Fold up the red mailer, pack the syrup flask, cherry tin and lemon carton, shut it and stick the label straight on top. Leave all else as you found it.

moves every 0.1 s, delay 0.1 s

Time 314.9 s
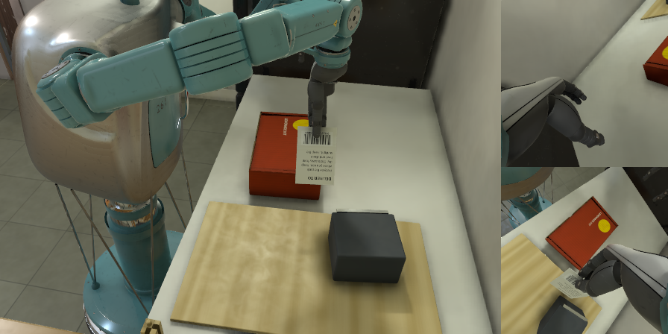C539 R529618429494580440509560579000t515540624i521550625m504551625e484559388 L545632540500600500406500534077t515499625i521407626m504407625e486635582

R479504547495502501500e509493536
R485506548496501501500e510498540
R492510548e510504540
R497512547e511512538
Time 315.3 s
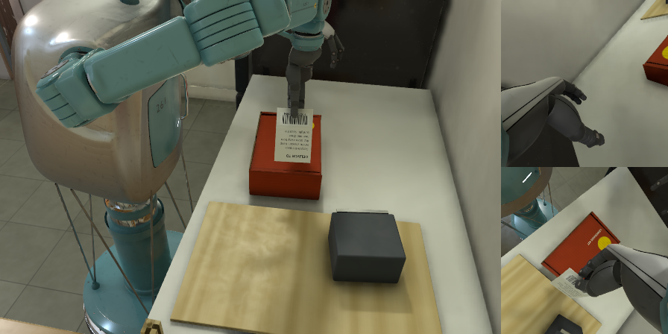C539 R520620452492574433509567574000t515540624i521550625m504551625e487556404 L545632540500600500406500534077t515499625i521407626m504407625e485635582

R499511540e512521530
R500508531e511523523
R501505517e506514513
Re502505504
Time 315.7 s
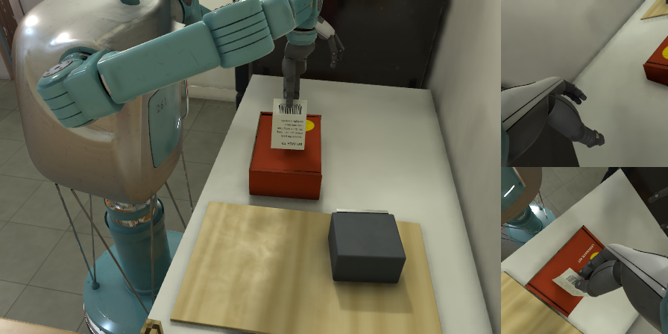C539 R519624468491574434509567574000t515540624i521550625m504551625e492564418 L546632540500600500406500534077t515499625i521407626m504407625e486635582

hold
hold
R500505500500501500500
R499510500500502501500e503510498
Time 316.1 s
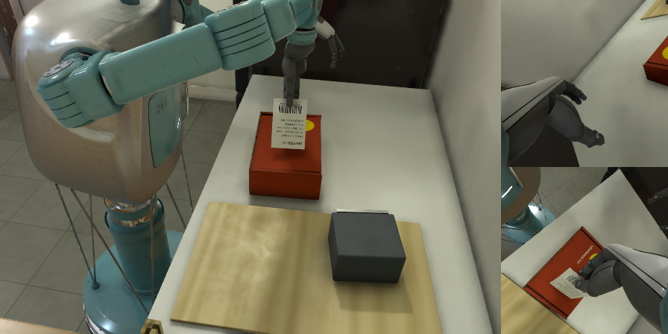C539 R519624468491574434509567574000t515540624i521550625m504551625e493565419 L546632540500600500406500534077t515499625i521407626m504407625e486635582

R499510500e504513498
R500507499e504512498
R500505500e503509499
R500506501e502509498
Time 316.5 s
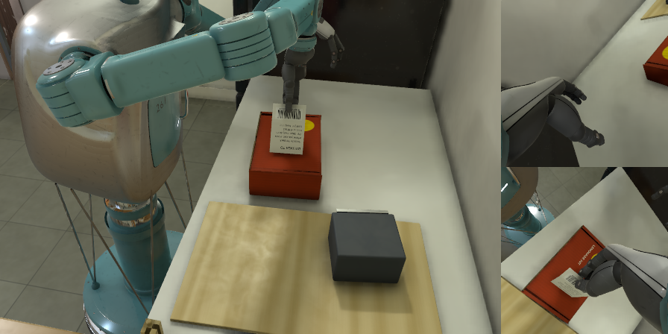C539 R519628468489574434510567574000t515540624i521550625m504551625e494569418 L545632540500600500406500534077t515499625i521407626m504407625e485635582

R500506504e503510504
R500508507499500500500e503511509
R501510510498500500500e502510513
R502510510498500500500e502512513
